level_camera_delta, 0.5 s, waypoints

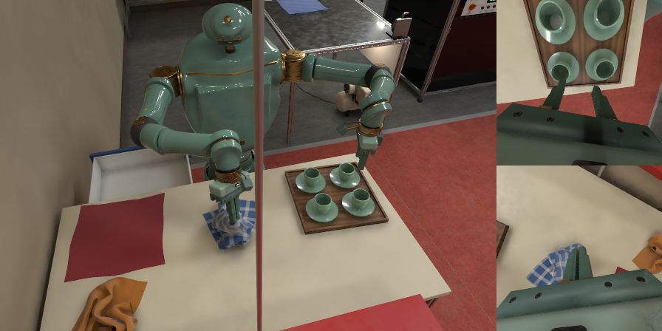R -58 778 607, 7 95 -32, -66 -20 -72, 2. L 349 791 843, -1 100 0, 14 0 99, 50. Base. Camera 1774, -2 69 72, 100 2 0

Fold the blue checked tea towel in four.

R510530440486479505503 L500500501 B500500500
